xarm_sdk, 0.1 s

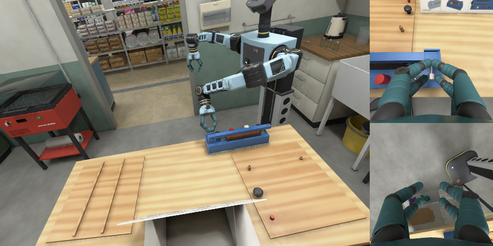R 363 -340 237, 0 0 -100, -87 50 0, 30, tips 19 -23 131, 19 23 131, -19 24 131, -19 -24 131. L 530 223 118, 18 68 -71, 97 -26 0, 0, tips 18 6 130, 19 -7 131, -19 -14 131, -19 14 131. Base. Camera 851 947 770, -20 -78 -60, -93 35 -14
right.set_servo_cartesian([362.9, -340.3, 236.8, 180.0, -0.1, -120.1])
right.set_gripper_position(229)
right.move_thumb(18.6, -22.8, 130.6)
right.move_index(18.6, 23.4, 131.3)
right.move_middle(-18.6, 23.7, 131.3)
right.move_ring(-18.6, -23.9, 131.1)
left.set_servo_cartesian([530.0, 223.0, 117.7, 180.0, -44.7, 74.8])
left.set_gripper_position(0)
left.move_thumb(18.2, 6.2, 130.3)
left.move_index(18.6, -6.8, 130.6)
left.move_middle(-18.6, -14.1, 130.6)
left.move_ring(-18.6, 14.3, 131.0)
base.move(0.0, 0.0, 0.0)

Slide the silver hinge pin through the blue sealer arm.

right.set_servo_cartesian([362.8, -340.3, 236.8, 180.0, -0.2, -120.1])
right.set_gripper_position(227)
right.move_index(18.6, 23.9, 131.6)
right.move_middle(-18.6, 23.5, 131.3)
left.set_servo_cartesian([533.1, 233.9, 118.2, 179.9, -44.7, 74.9])
left.move_thumb(18.2, 4.8, 129.8)
left.move_index(18.6, -3.9, 128.9)
left.move_middle(-18.6, -10.2, 129.9)
left.move_ring(-18.6, 10.2, 129.6)
